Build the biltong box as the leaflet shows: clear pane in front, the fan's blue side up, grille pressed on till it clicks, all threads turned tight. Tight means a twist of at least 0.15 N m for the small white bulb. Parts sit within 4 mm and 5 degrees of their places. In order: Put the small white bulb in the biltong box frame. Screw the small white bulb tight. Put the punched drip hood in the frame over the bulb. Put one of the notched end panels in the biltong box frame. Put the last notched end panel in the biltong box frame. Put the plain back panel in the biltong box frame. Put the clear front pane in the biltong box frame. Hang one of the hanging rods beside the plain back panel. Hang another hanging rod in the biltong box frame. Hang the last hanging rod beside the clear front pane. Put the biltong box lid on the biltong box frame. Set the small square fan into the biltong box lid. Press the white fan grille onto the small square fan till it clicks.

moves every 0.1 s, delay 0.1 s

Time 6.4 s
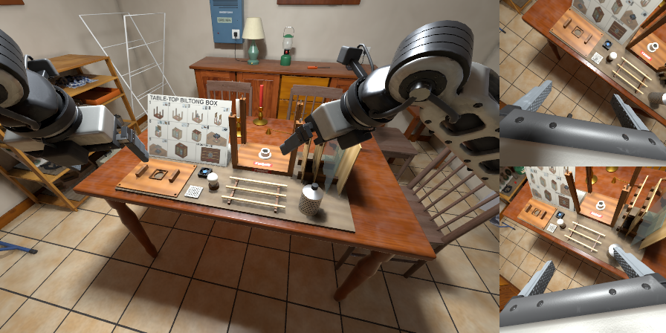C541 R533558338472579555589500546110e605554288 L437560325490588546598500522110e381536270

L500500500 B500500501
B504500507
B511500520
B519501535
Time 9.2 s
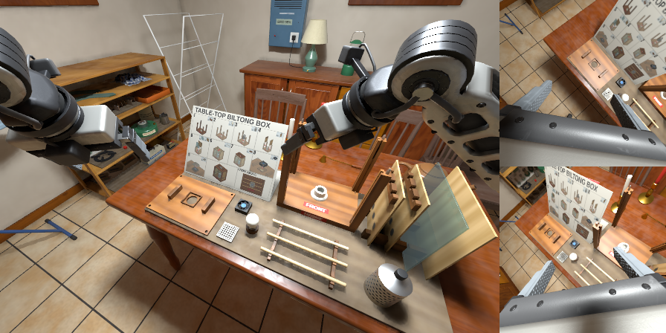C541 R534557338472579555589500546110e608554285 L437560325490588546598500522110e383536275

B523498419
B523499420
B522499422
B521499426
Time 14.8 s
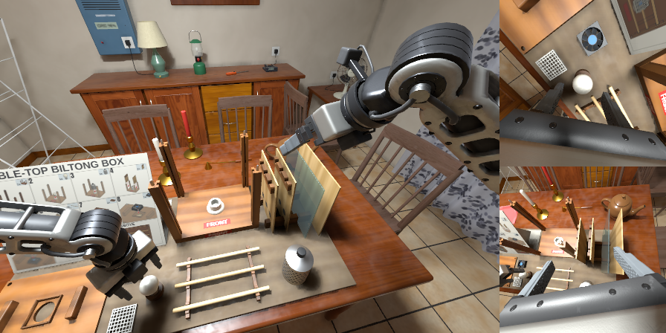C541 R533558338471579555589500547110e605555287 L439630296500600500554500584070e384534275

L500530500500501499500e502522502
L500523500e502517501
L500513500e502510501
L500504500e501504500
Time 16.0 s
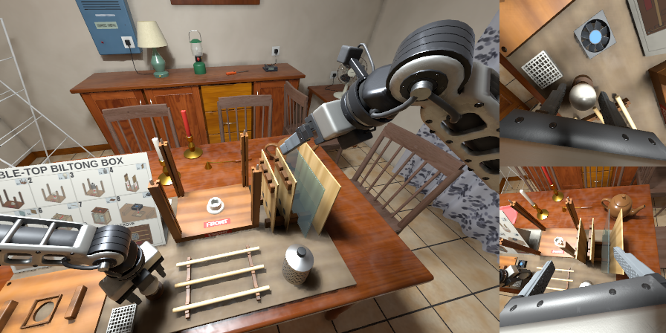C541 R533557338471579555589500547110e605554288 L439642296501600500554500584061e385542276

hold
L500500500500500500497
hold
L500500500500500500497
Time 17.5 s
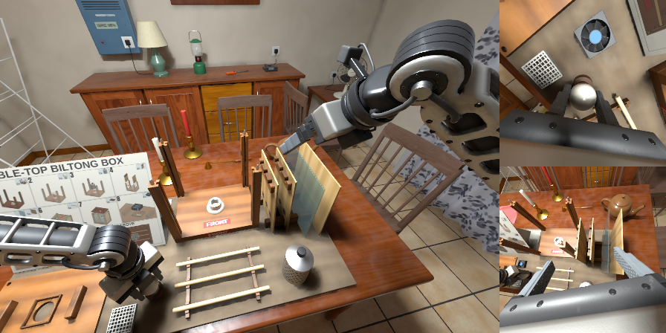C541 R533557338471579555589500546110e605554288 L439641296501600500554500584043e385542276

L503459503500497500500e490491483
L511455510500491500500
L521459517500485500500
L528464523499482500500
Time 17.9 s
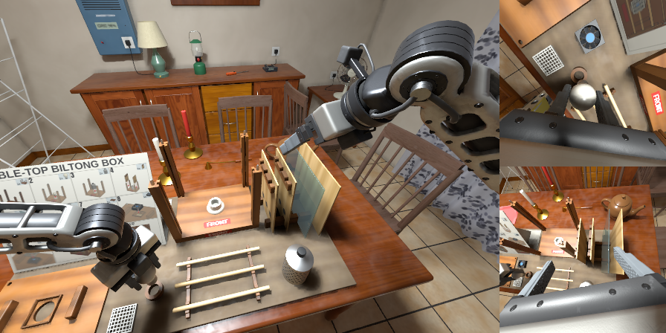C541 R533557338471579555589500547110e605554288 L442626299501600500546499589044e383539272

L530467527499482500500
L530469530500482500500
L529471533500482500500e526487529
L527475536500482500500e527488529
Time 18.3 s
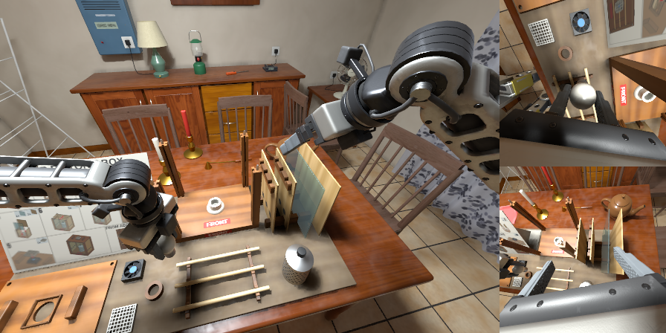C541 R533558338472579555589500546110e605554288 L455612311500600500520500598043e390536283

L525479539500483500500e527492526
L522486541500483500500e526495523
L519493544501482500500e528496522
L515501547501482500500
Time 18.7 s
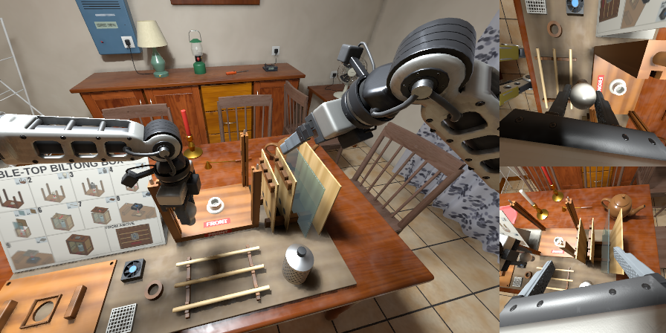C541 R533557338471579555589500546110e605554288 L466603331500600500490500600043e405531297

L512508548500482500500
L509516547500482500500
L507521546501482500500
L505528541501482500500
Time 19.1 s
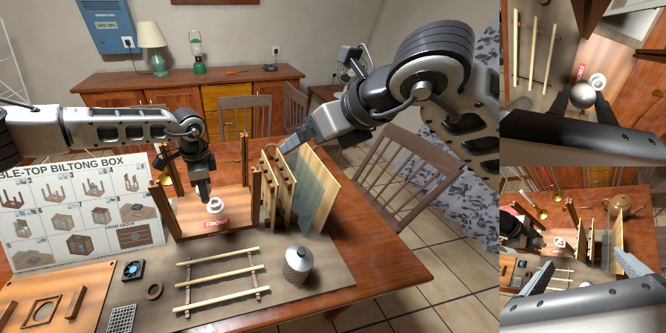C541 R533557338471579555589500546110e605554288 L470608349500600499467501594043e415534304

L504532534501483500500
L502535522501486500500
L500534511501490500500
L498522504
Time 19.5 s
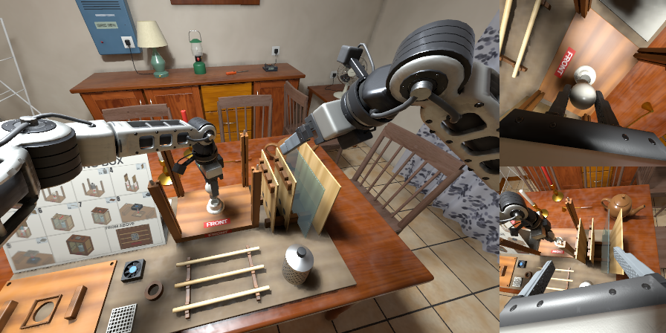C541 R533557338471579555589500546110e605554288 L472623361501600499444501583043e429545308

L499508501
hold
hold
hold
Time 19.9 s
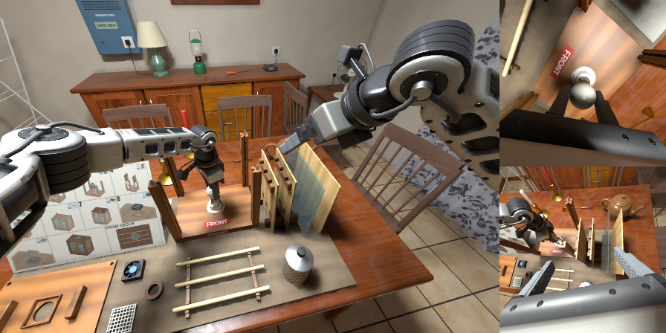C541 R533557338471579555589500547110e605554288 L472625362500600500444500583043e430546308

L499504502
L498508503
L499510501
L500510500
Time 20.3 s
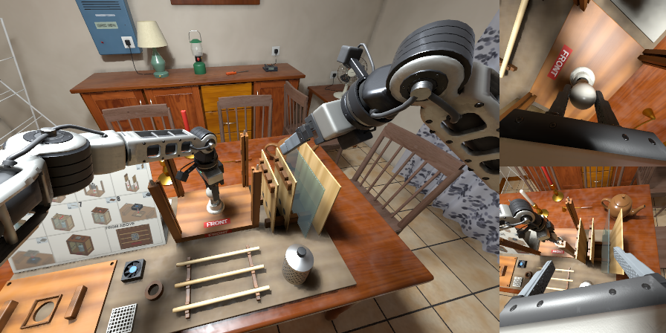C541 R533557338471579555589500546110e605554288 L471628362500600500444500583043e430548308

L500510499
L500509499500503501500
L500506499500522501500
L499504500500544500500
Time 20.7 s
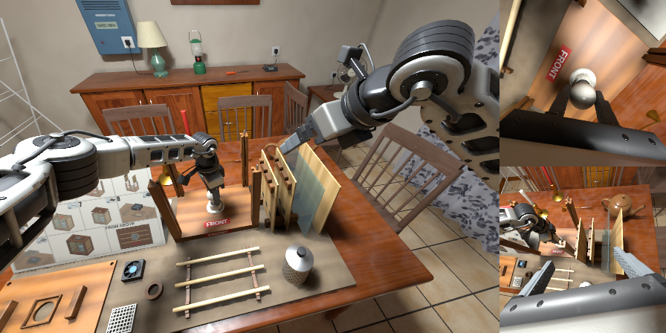C541 R533557338471579555589500546110e605554288 L471631362500600500449500586043e432549308

L499504500500554500500
L499504500500556501500
L499504500500556501500
L499504500500556500500
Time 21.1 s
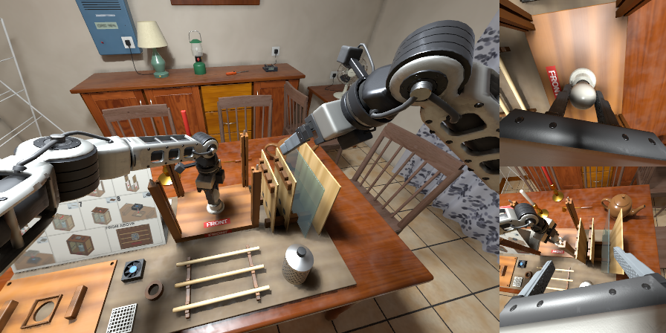C541 R533557338471579555589500546110e605554288 L471631362500600500534500594043e432550308

L499504500500556500500
L499504500500557500500
L499504500500557501500
L499504500500556501500
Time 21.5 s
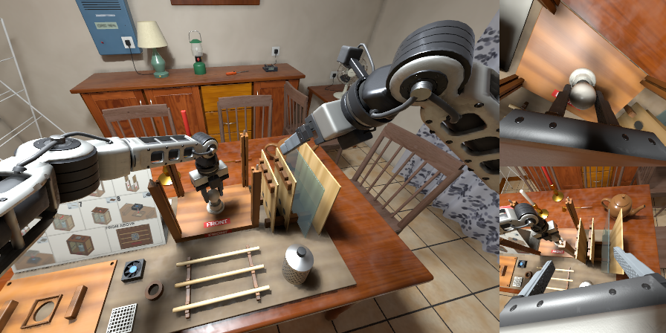C541 R533557338471579555589500546110e605554288 L471631362500600500592500538043e432550308

L499504500500556500500
L499504500500556500500
L499504500500556500500
L499504500500556500500
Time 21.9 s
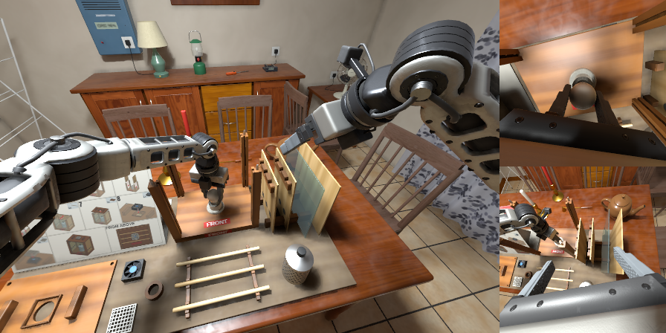C541 R533557338471579555589500546110e605554288 L471631362500600500595500467043e431550308

L499504500500556501500
L500504500500556501500
L500504500500556500500
L500504500500557500500
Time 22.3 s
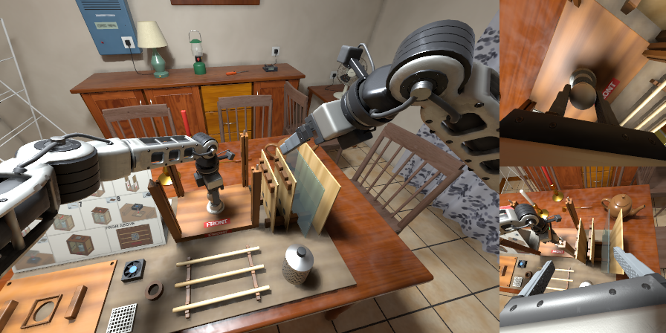C541 R533557338471579555589500546110e605554288 L471631362500600500530500405043e431551308

L500504500500557500500
L499504500500556501500
L500504500500556501500
L500504500500556500500e502498501
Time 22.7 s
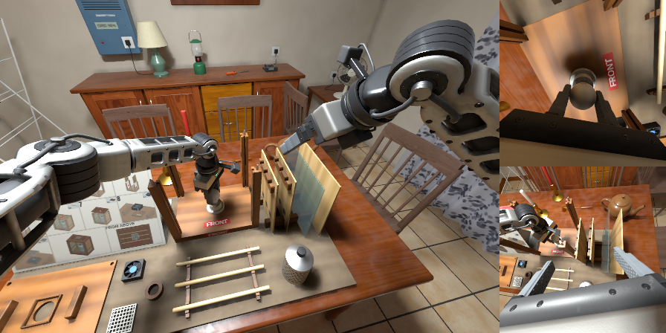C541 R533557338471579555589500546110e605554288 L471631362500600500459500409043e431551308

L500504500500556500500
L500504500500556500500
L499504500500557500500
L499504500500557501500
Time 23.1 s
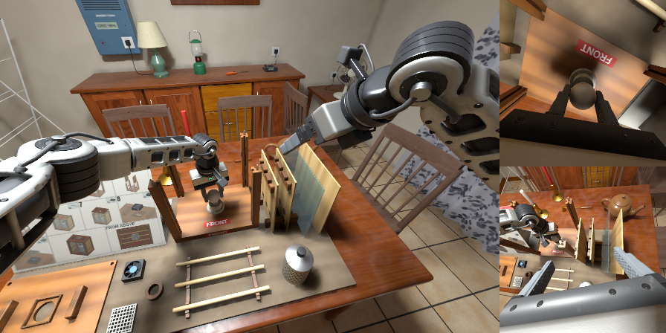C541 R533557338471579555589500547110e605554288 L471632362500600500402500479043e432550308

L499504500500556501500
L499504500499552500513
L499503500499533500500
L500502500
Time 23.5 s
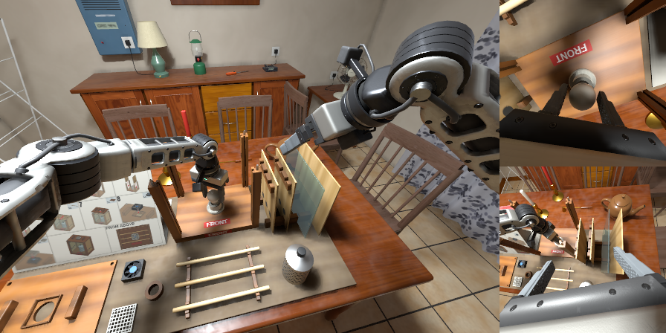C541 R533558338471579555589500546110e605554288 L471633362500600500410500543056e432551308

L501499500501502500500
L500499500501497500500
L499500500500477500500
L500500500500456500500
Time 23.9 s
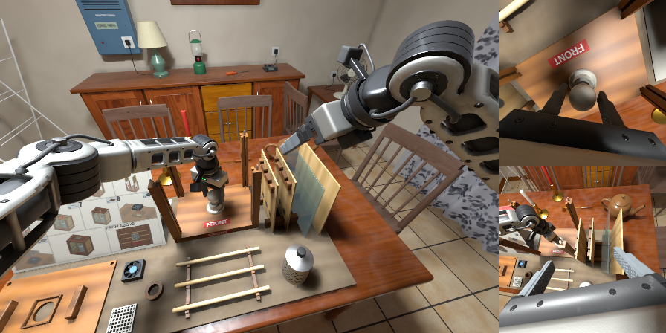C541 R533557338471579555589500546110e605554288 L471633362500600500406500535056e432551308

L500500500500447500500
L500500500500446500500
L500500500500445500500
L500500500500445500500
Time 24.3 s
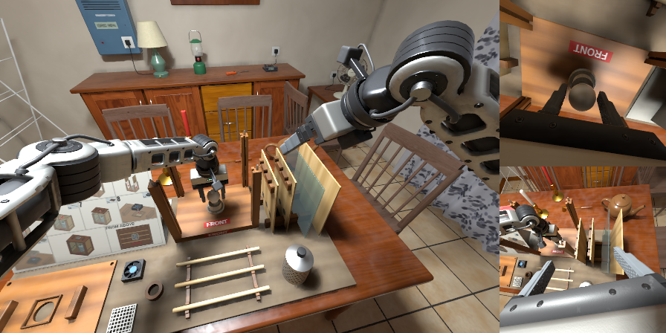C541 R533557338471579555589500546110e605554288 L471633362500600500410500456056e432551308

L500500500500445500500
L500500500500445500500
L500500500500445500500
L500500500500445500500e501497501
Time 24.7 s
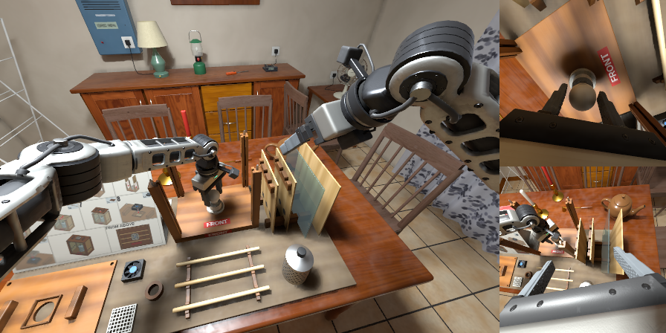C541 R533558338471579555589500546110e605554288 L471632362500600500471500404056e432551308

L500500500500445500500
L500499500501445500500
L500500500501445500500
L500500500500445500500
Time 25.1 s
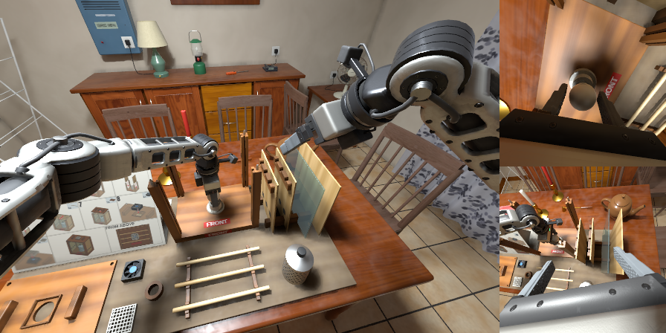C541 R533557338471579555589500546110e605554288 L471632362499600500541500409056e432550308

L500501500500445499500
L500501500500445500500
L500500500500445500500
L500499500500445500500
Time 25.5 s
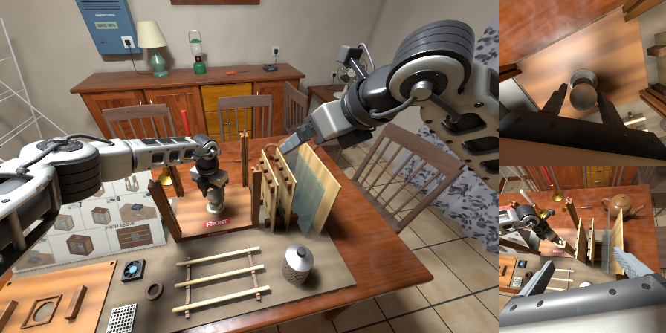C541 R533557338471579555589500546110e605554288 L471632362500600500595500468056e432551308

L500500500500445500500
L500500500500445500500
L500500500500445500500e501497501
L500500500500445500500
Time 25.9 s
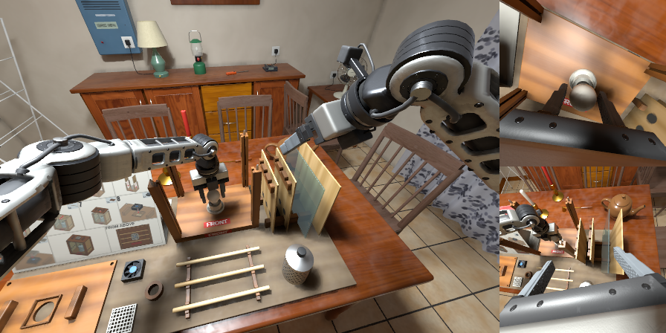C541 R533557338471579555589500547110e605554288 L471632362500600500588500548056e432551308

L500500500500445500500
L500500500500445500500
L500500500500445500500
L500500500500445500500
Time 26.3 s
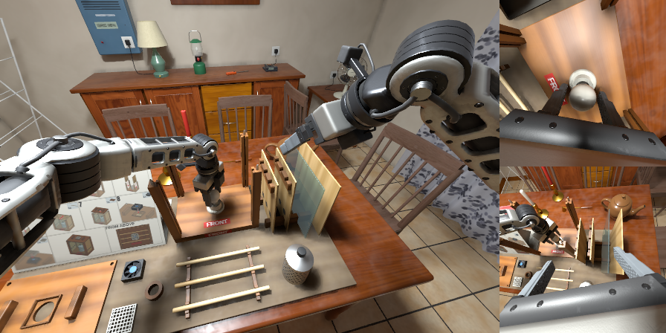C541 R533557338471579555589500546110e605554288 L471632362500600500514500599056e432550308

L500500500500445500500
L500500500500449500500
L500500499500468500500
hold
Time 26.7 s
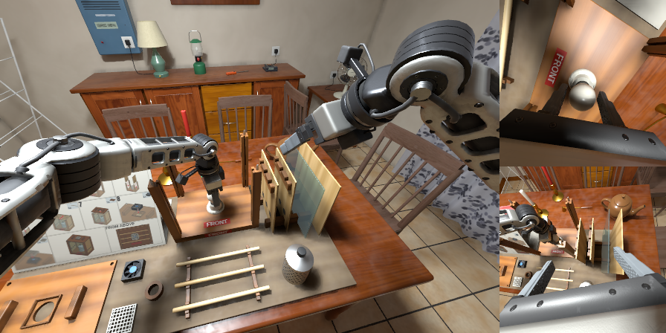C541 R533557338471579555589500546110e605554288 L471632362500600500449500586056e432550308

L500500500500498500500
L500500501500500500497
hold
L500500500
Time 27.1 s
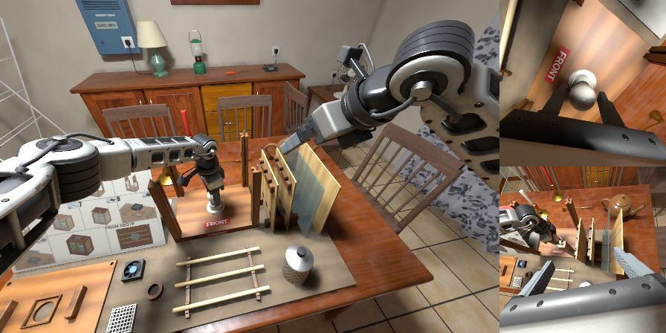C541 R533557338471579555589500546110e605554288 L471632362500600500447500585056e432550308

hold
hold
L500500500500500500497
hold
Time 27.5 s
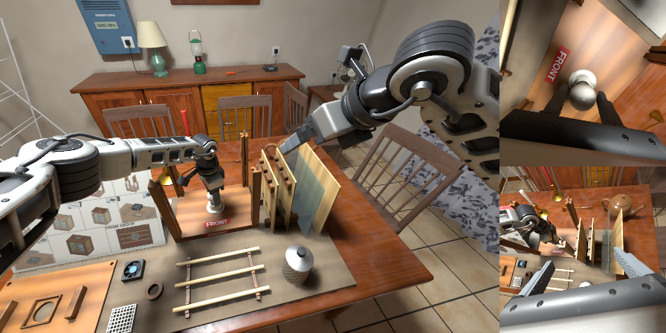C541 R533557338471579555589500546110e605554288 L471632362500600500448500585050e432550308

L500500500500500500497
hold
L500500500500500500497
hold
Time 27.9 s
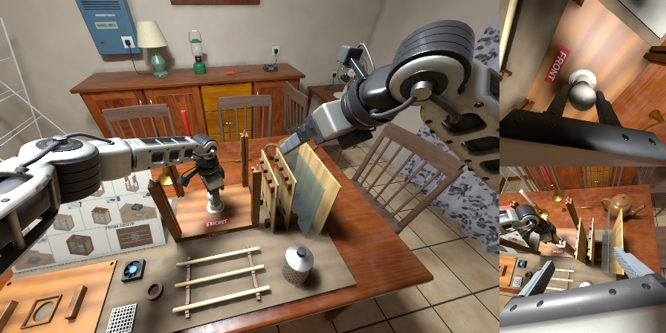C541 R533557338471579555589500546110e605554288 L471632362500600500448500585044e432550308

L500500500500500500497
hold
L500500500500500500497
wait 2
L500500500500523500500
L500500500500546500500
L500500500500554500500
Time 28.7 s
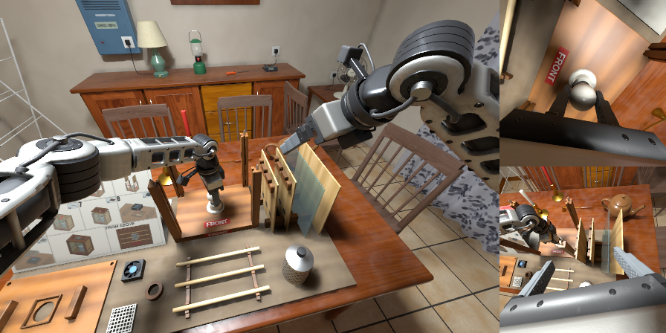C541 R533557338471579555589500546110e605554288 L471632362500600500469500595043e432550308

L500500500500555500500
L500500500500555500500
L500500500500555500500
L500500500500555500500
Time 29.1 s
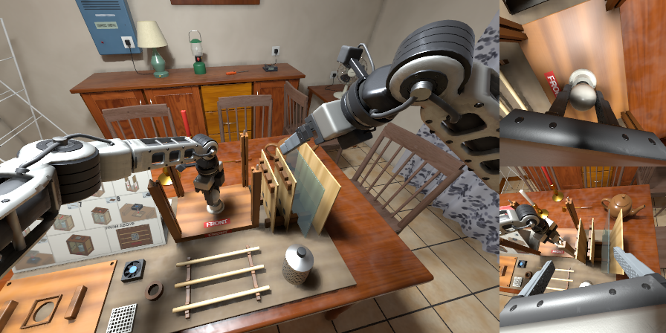C541 R533557338471579555589500546110e605554288 L471632362500600500548500588043e432551308

L500500500500555500500
L500500500500555500500
L500500500500555500500
L500500500500555500500
